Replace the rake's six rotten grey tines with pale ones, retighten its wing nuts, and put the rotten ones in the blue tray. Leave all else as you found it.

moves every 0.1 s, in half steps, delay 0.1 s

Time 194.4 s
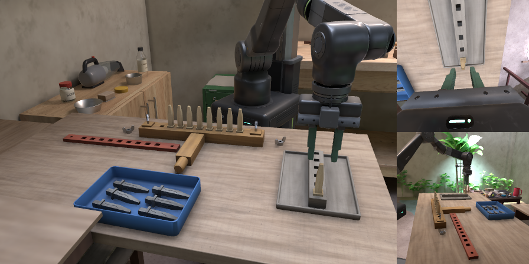C524 R561585405500600500596500472034e562495492

R499566504
R499566504
R499552502
R499534502
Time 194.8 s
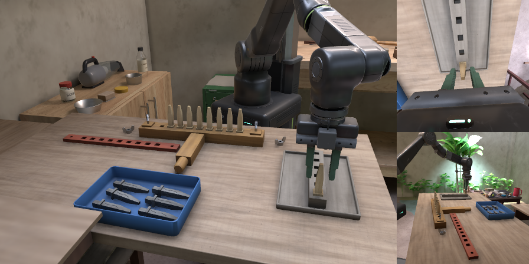C524 R561599405500600500596500472034e563500488

R499516504
hold
hold
hold
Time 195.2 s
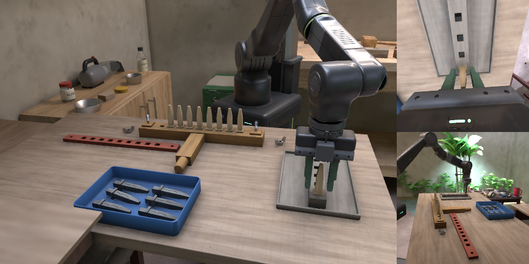C524 R561602405500600500596500472034e563500488

R501498502500500500466
hold
hold
hold
hold
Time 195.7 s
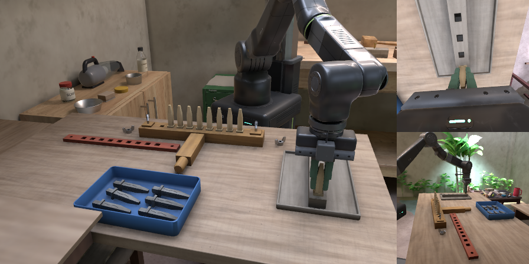C524 R561602405500600500596500472013e563500488

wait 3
R499472502
R499442502
R497410503
R493392511500496500500
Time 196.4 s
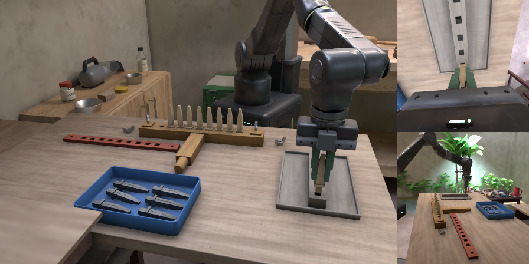C524 R561591405500600500596500472013e562496491

R476388529500488500500
R453404550500478500500
R433438571500468500500
R419470586502462501500
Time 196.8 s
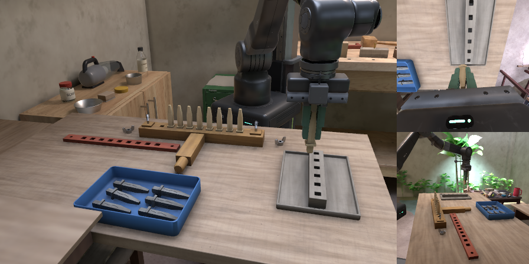C524 R552572415500600499599500488013e557483503

R413490593502460501500
R412496594500458500500
R412498594499458502500
R413498593501458502500
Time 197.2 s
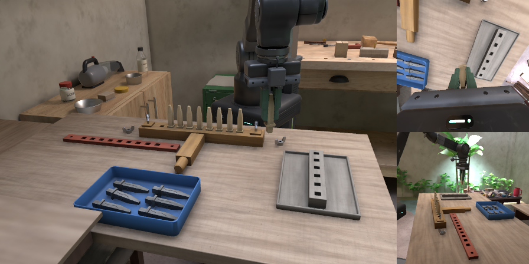C524 R533571434500600499598500519013e548473517

R413498593502458501500
R411498592500458500500
R410498594499458502500
R412498594501458502500
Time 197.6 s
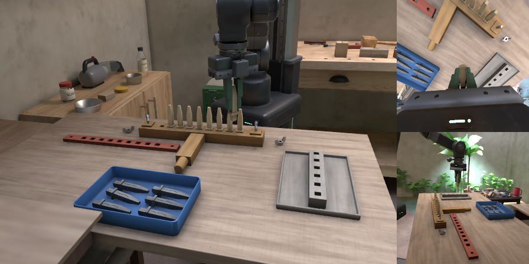C524 R514571454500600499588500548013e541466530

R413498593502458501500
R413498593500458500500
R411498592499458502500
R411498592501458502500
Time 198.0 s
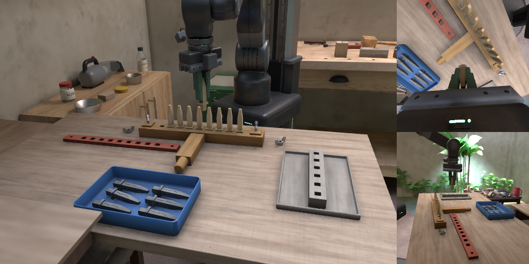C524 R495571474500600499568500573013e536463541

R411498592501458502500
R413498593502460501500
R413500593502460501500
R414506587501460502500
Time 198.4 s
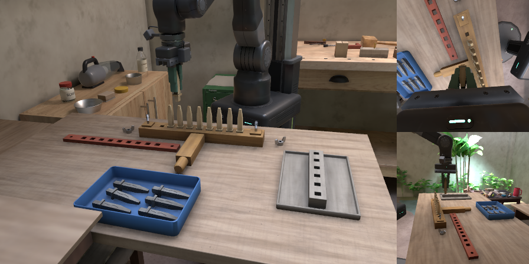C524 R476571494501600500543500590013e531461548

R432518569499468502500
R454526548499478502500
R477518525502488501500
R492506508
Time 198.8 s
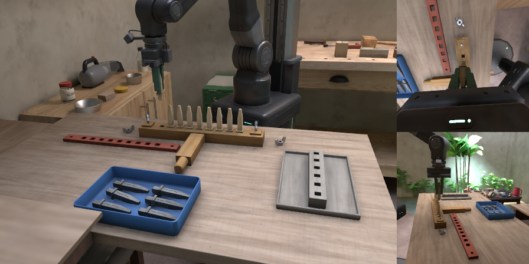C524 R465575505500600500526500597013e526462549

hold
hold
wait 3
R502500499
hold
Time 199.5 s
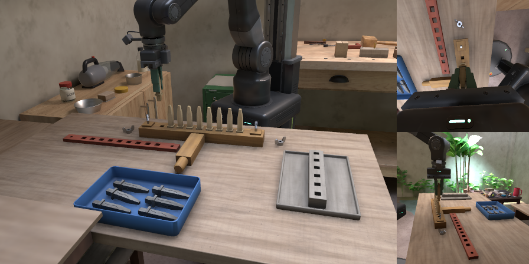C524 R465575504500600500526500597013e526462548

hold
hold
R502532501
R500568500
R500586500
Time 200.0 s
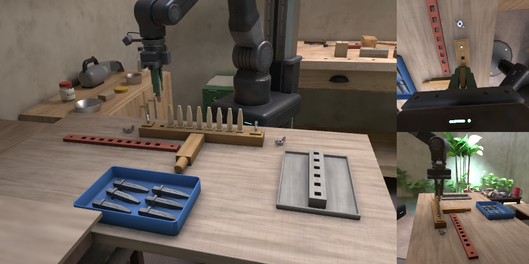C524 R465580504500600500526500597013e523464545

R499584502
R501566502
R501544502
R502532501
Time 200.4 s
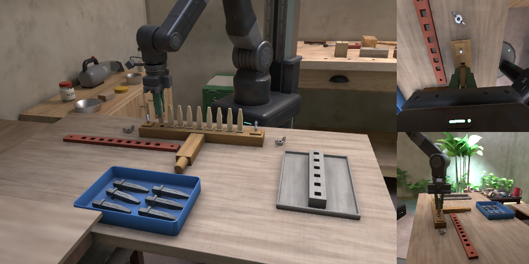C524 R465596504500600500526499597013e516468537

R502528501
R501518502
hold
hold
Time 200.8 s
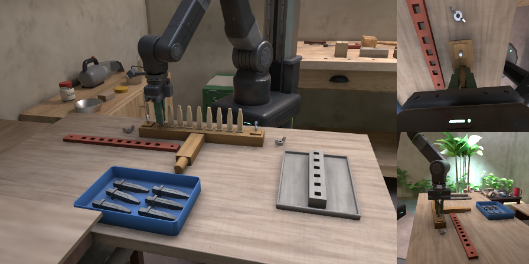C524 R465601504500600500526500597013e514470535

hold
hold
R502498501500500500521
hold
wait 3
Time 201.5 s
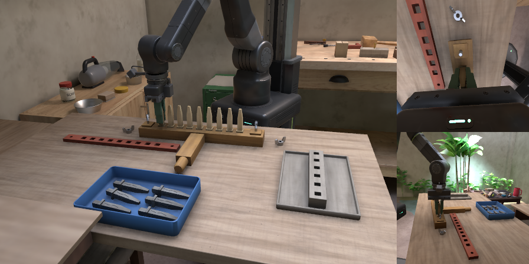C524 R465601504500600500526500597024e514470535

hold
hold
hold
R499466502499500502522
R498432499
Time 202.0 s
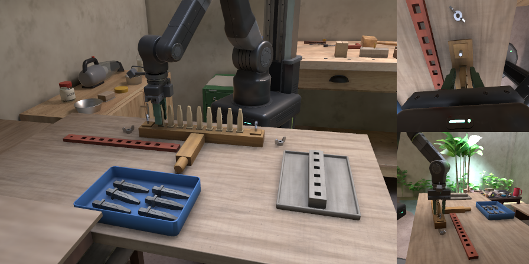C524 R465601504500600500526500597045e515469536

R485408494
R465410484
R432440469
R404478457
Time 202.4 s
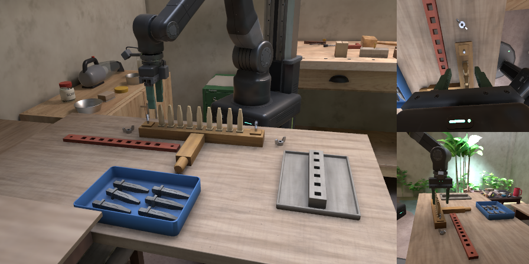C524 R459582502499600500526501597056e518466541

R391502452
R395514453
R422548467
R454582479
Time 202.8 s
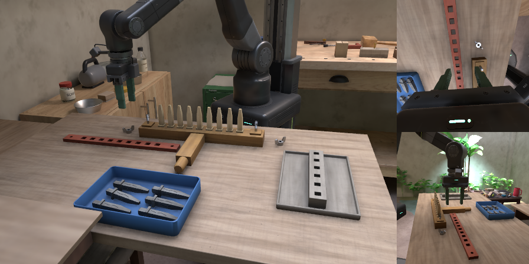C524 R437584492500600500526500597056e502477531

R480586490
R494570498
R503538503
R504512501
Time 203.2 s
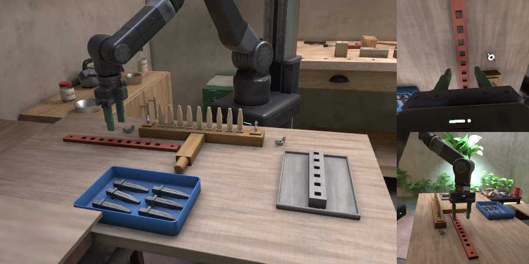C524 R433600490500600500526500597056e496483525

hold
hold
R502530501
R501558502
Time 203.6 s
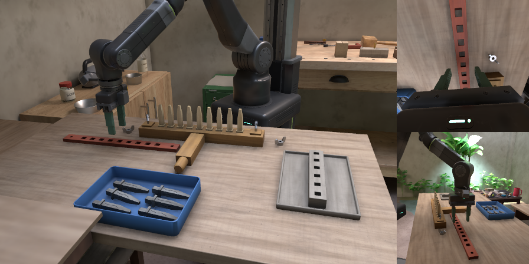C524 R433601490499600500526500597056e495484524

R501560502
R502540501500502500500
R502520501
hold
